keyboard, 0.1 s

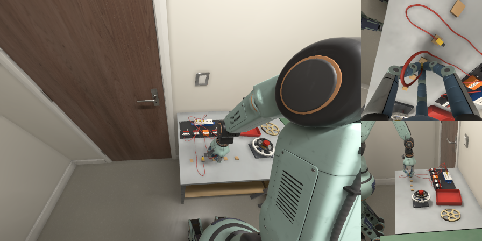R 194 634 308, 0 100 0, -5 0 100, 2, tips 0 -9 145, 9 5 145, -7 5 145. Base. Camera 688, 0 74 68, 100 0 0

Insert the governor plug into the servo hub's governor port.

> a1 r4 w2 x2
